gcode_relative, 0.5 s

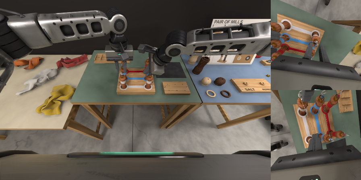R 465 -56 155, 33 34 -88, 94 -1 35, 0. L 461 72 169, -1 5 -100, -11 99 5, 22. Base. Head 0 55. Camera 112 0 489, 57 0 -82, 0 -100 0

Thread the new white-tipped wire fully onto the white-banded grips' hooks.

T1 G91 G1 X0.0 Y0.2 Z3.1 A-0.9 B-29.3 C0.2 S0.0
T2 G91 G1 X-0.1 Y-0.1 Z19.3
